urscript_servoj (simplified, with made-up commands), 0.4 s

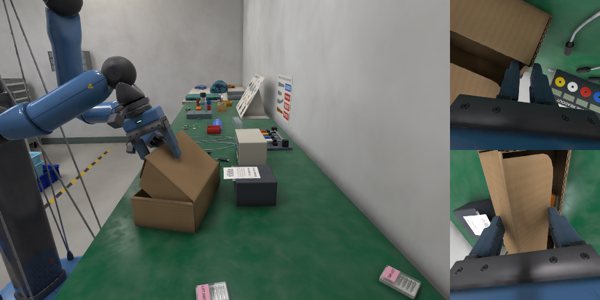R joints -28 17 99 -4 -95 -79, 549 16 145, 36 11 -93, -89 -24 -37, 69. L joints -11 -17 114 -10 -46 32, 501 162 87, 79 -2 -61, -17 95 -26, 20. Torso joints 713. Base. Camera 912 -492 381, -34 88 -34, 94 35 -1
right: servoj([-0.4886, 0.3028, 1.7327, -0.0715, -1.6619, -1.3711])
right: rq_move(67)
left: servoj([-0.1894, -0.2892, 1.9866, -0.1749, -0.7995, 0.5505])
left: rq_move(200)
set_torso([0.713])
set_base([0.000, 0.000, 0.0000])

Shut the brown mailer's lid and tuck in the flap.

right: servoj([-0.4789, 0.3455, 1.5758, -0.0477, -1.7024, -1.3737])
right: rq_move(73)
left: servoj([-0.1830, -0.2753, 1.9786, -0.1729, -0.7976, 0.5481])
set_torso([0.712])
set_base([0.000, 0.000, 0.0001])
